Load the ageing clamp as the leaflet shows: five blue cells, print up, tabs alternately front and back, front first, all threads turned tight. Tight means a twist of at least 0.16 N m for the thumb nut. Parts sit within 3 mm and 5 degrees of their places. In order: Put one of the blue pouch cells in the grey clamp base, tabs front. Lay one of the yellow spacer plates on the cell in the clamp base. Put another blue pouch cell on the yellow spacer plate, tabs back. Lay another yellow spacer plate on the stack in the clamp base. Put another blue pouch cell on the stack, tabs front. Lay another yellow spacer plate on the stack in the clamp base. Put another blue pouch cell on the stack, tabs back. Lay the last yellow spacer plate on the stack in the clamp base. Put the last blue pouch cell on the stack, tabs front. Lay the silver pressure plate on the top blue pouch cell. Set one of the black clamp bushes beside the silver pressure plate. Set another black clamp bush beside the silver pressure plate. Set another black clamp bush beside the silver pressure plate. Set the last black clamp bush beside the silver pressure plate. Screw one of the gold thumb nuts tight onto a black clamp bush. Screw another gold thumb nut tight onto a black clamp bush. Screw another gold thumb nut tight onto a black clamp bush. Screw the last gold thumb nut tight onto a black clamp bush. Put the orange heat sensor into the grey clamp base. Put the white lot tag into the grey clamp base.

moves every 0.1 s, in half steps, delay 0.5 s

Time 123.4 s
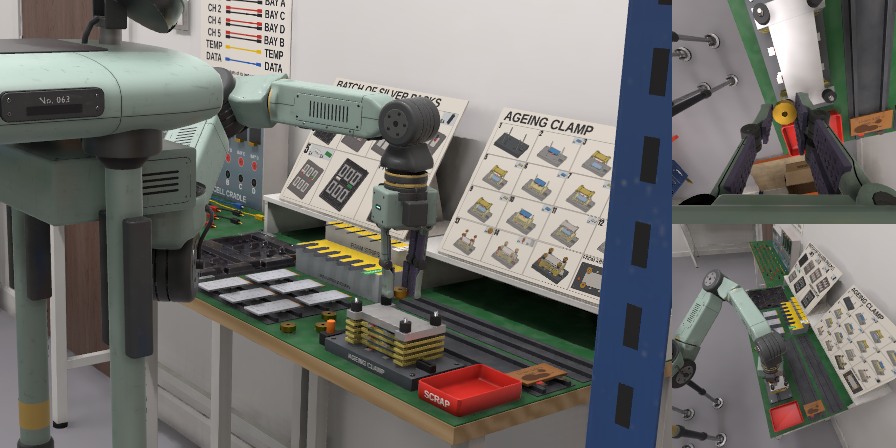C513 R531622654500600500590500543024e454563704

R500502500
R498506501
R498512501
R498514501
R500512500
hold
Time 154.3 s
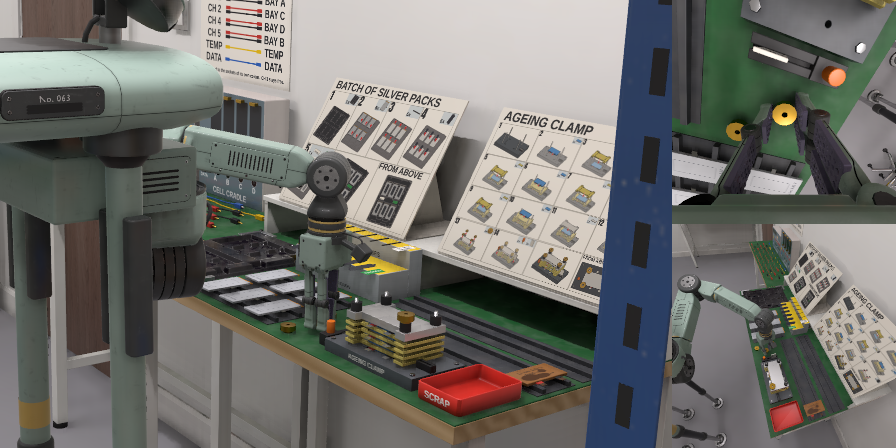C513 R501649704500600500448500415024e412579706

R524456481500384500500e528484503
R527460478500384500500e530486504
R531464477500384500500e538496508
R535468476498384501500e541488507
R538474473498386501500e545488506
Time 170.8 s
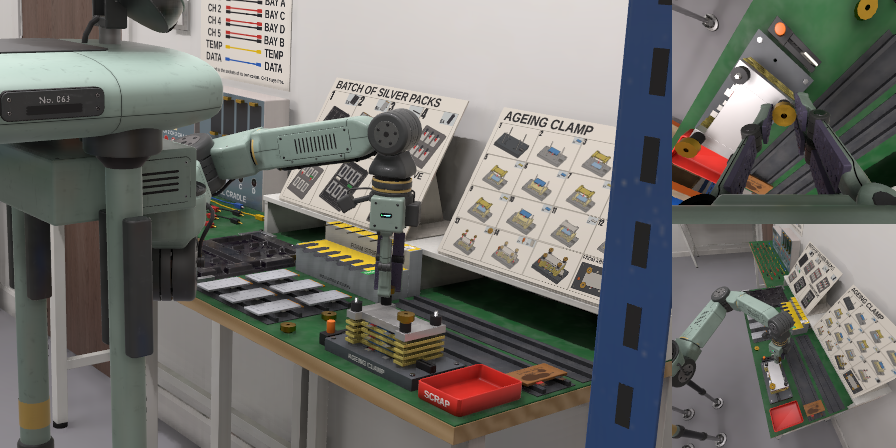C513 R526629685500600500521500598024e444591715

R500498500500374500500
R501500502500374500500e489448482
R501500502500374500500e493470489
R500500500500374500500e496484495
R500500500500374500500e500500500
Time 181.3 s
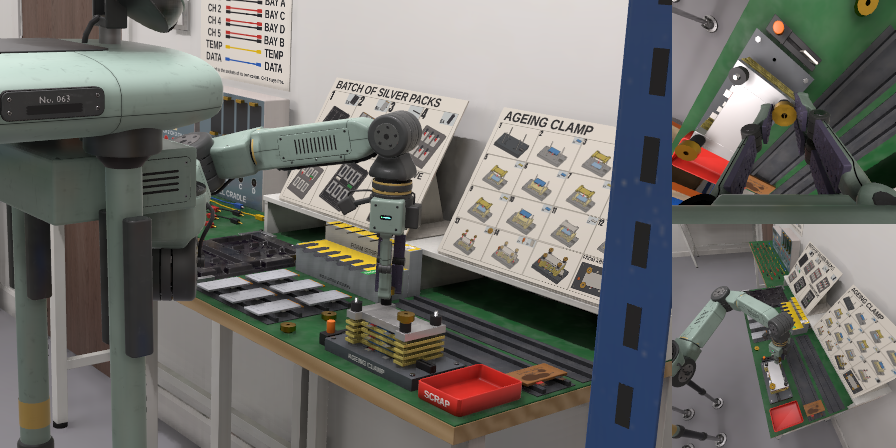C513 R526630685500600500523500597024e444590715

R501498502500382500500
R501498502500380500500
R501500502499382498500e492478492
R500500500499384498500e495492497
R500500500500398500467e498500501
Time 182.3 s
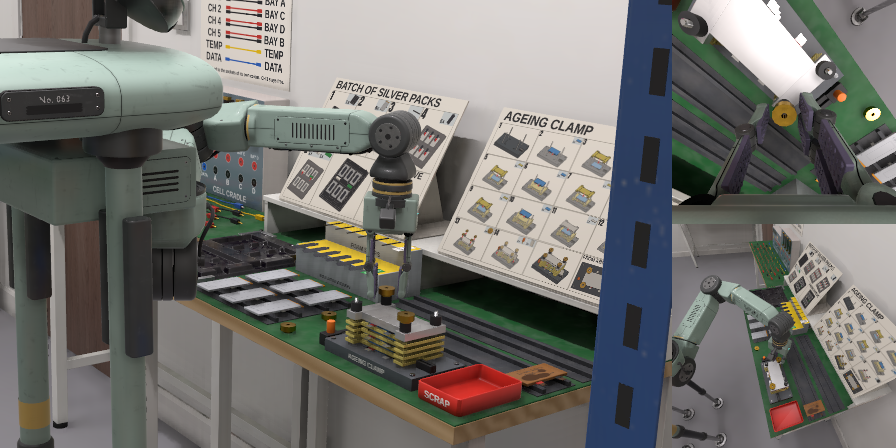C513 R527630685500600500400500493033e440575710

R499500498500618500500e503512503
R500500500500620500500
R502500499500618500500e505520505
R500500500500622500500
R498500501499610498500
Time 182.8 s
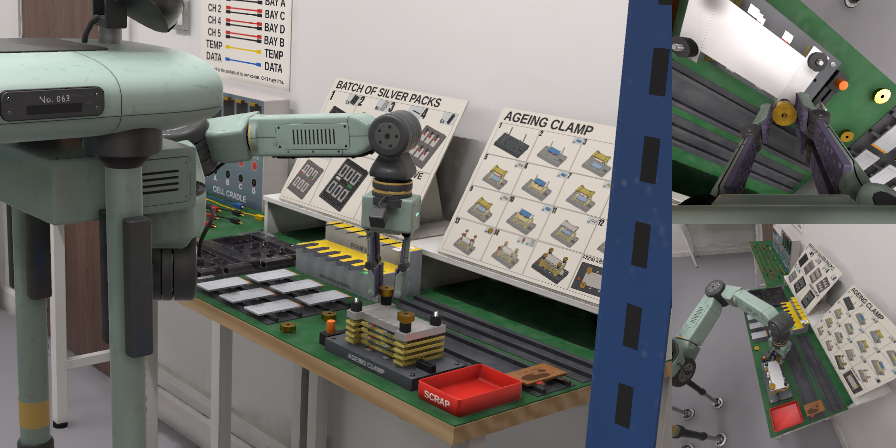C513 R527630685500600500414500551025e442585714

R500500500499574498500
hold
hold
hold
R499500498500502500510
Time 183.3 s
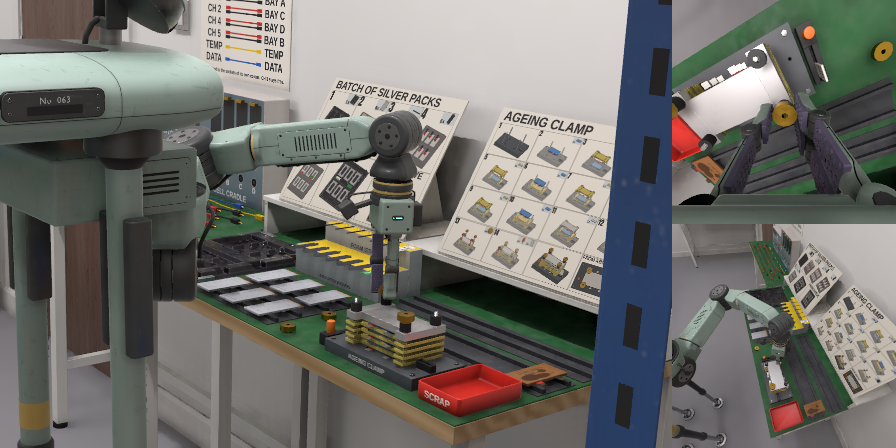C513 R526630685499600500491500600024e443589714

R499500498500502500508
hold
hold
hold
hold
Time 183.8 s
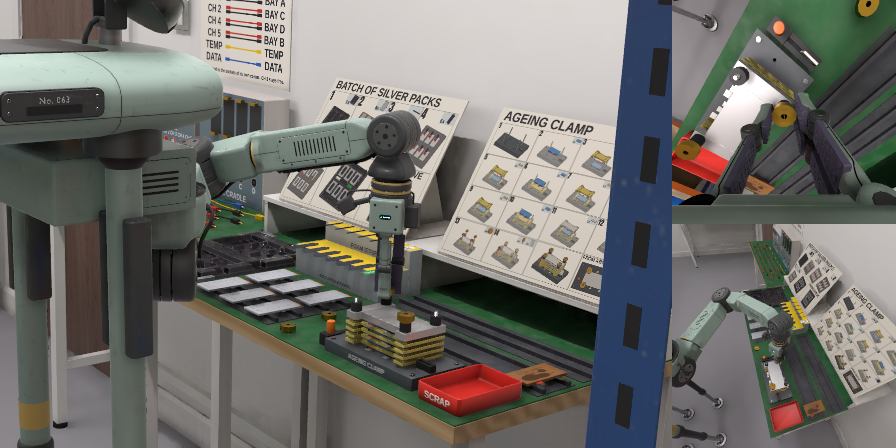C513 R526630685500600500522500597024e444592715

R500472500
R499442502500492500500e491440488
R482432509500458500500e465412478
R461442517500420500500e443416474
R444472523500396500500
R437502528498390501500
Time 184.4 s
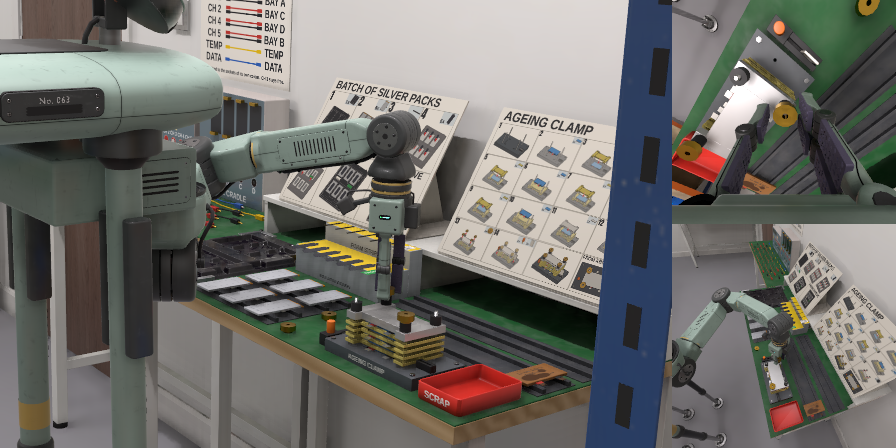C513 R526630685500600500523500597033e444592715

R436524526498390501500e423494484
R442530524500390500500
R446536523501388502500
R448538522501388502500e437486476
R449540520500390500500e443504480
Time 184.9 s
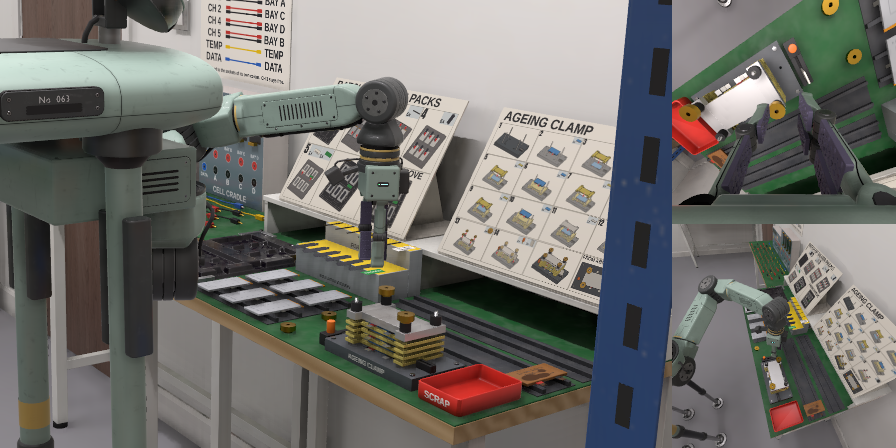C513 R520617688500600501476500597033e434576710

R450542522500390500500e445524488
R450546522500388500500e446518484
R451548519500390500500e447510479
R449552520500390500500e447522481
R453556519500398500500e452522482
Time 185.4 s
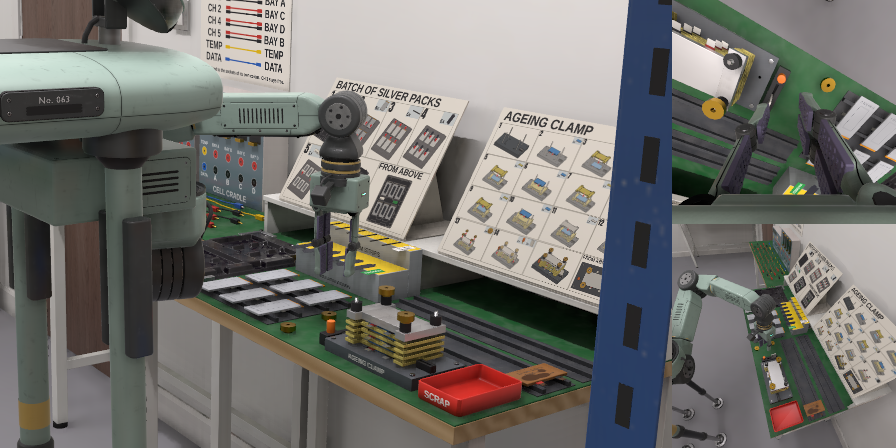C513 R505625694500600500406500534033e416573705

R466550513500430500500e467516486
R477538508501460502500
R491520505500484500500
hold
hold
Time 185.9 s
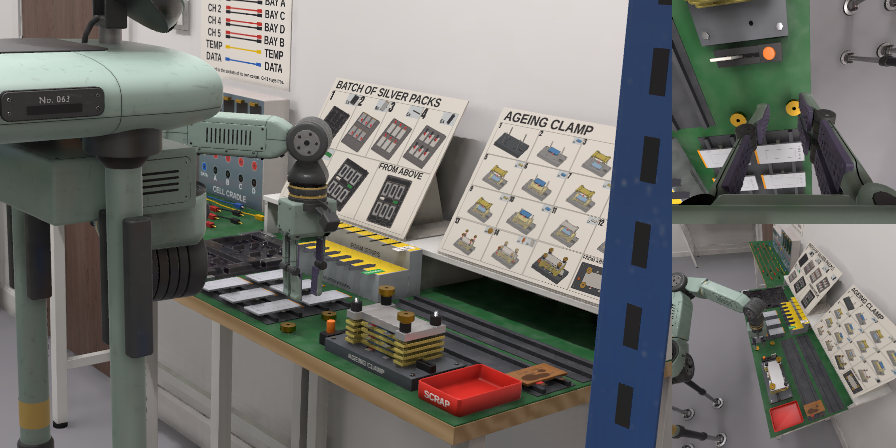C513 R492637700500600500420500440033e401578700

hold
R500518500
R499534498
R499536498
R502522499
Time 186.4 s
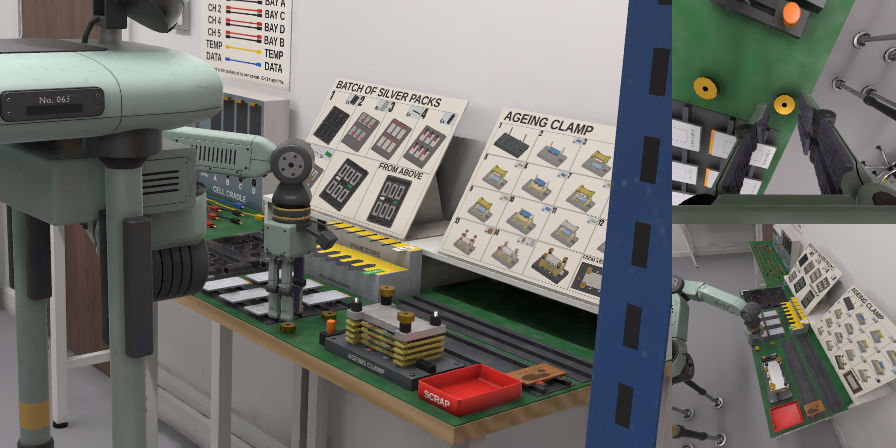C513 R487646702500600500446500416033e396580698

R500510500
hold
hold
R500500500500500500487
hold
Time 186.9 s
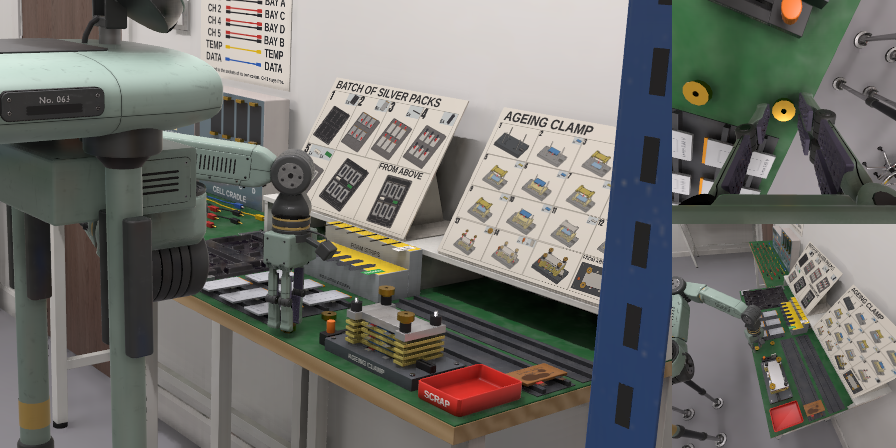C513 R487651702500600500446500416033e397582699

hold
hold
hold
R500500500500500500494
hold
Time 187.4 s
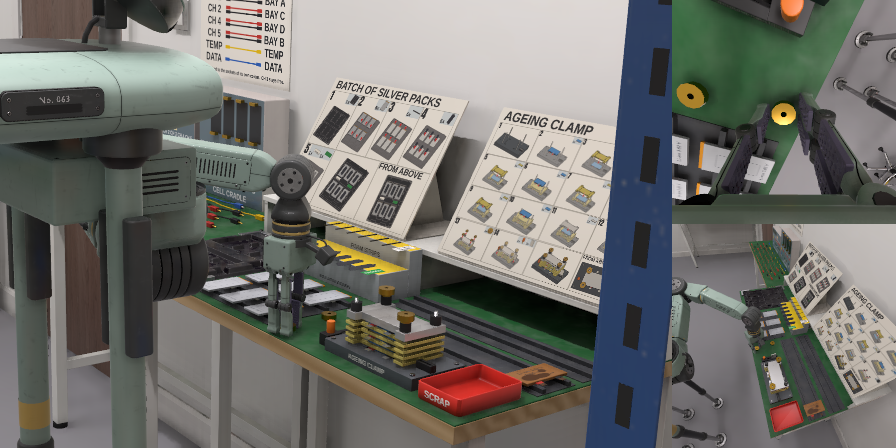C513 R487652702500600500446500416031e397583699

hold
R502480499500492500500
R505456496500478500500
R521428486500448500500e523466500
R539412475500418500500e537460507
R556416464500400500500e558442507
R567426455500392500500e570446512
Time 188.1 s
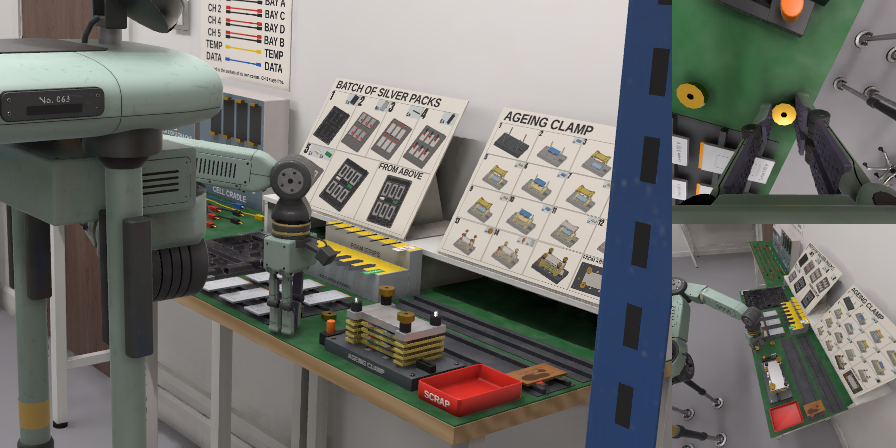C513 R487651702500600500447500415024e397582699

R573440449500390500500e580462520
R577452448500390500500e586484526
R579462447500390500500e590492527
R578468445500390500500e594496524
R580472445499390498500e597500521
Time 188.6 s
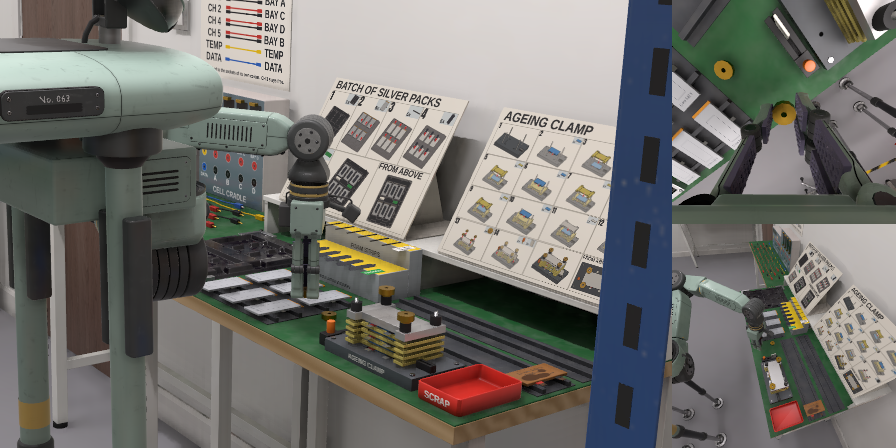C513 R495633696500600500505500400024e403573700

R580478445499390498500e605512519
R586486441499390498500e608508510
R589494440500392500500e616514506
R588504441500398500500e610504493
R584518442500404500500e603512491
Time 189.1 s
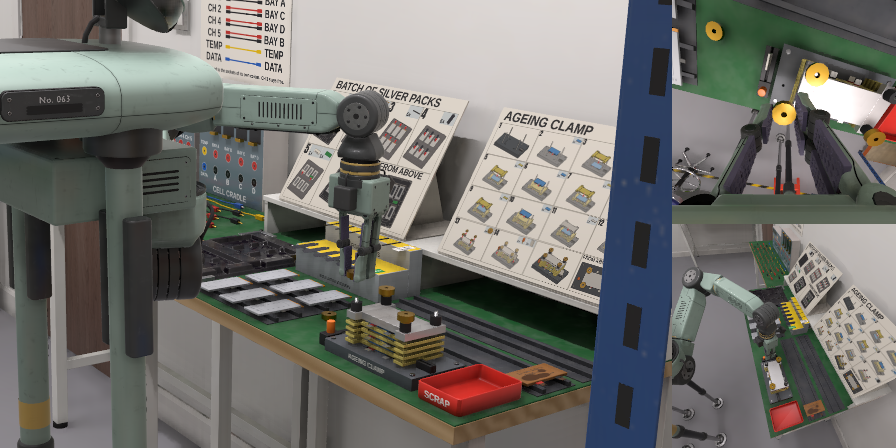C513 R517621681499600500590501456024e431567706

R565528455501428498500e578512489
R537532475501460498500e541514497
R514528492499482498500
hold
R500504500
